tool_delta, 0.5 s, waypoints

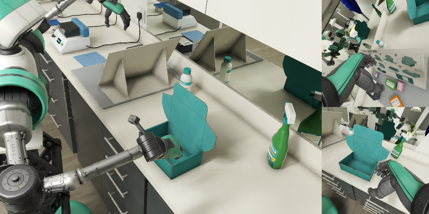R 36 756 803, -19 90 38, 79 -9 61, 50, tips 15 14 124, 21 79 125, 4 80 125, -13 79 122, -27 81 110. L -185 613 1540, 3 98 18, -98 -1 18, 72, tips 15 -3 124, 21 -90 125, 4 -90 125, -12 -91 122, -27 -92 108. Base. Camera 956, 3 58 82, 100 -5 0

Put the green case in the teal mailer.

R501501500500500500501t500500500i500500500m500499499r500500500l500500500 L432490638522478559504t500502500i500498500m500498500r500498500l500497499
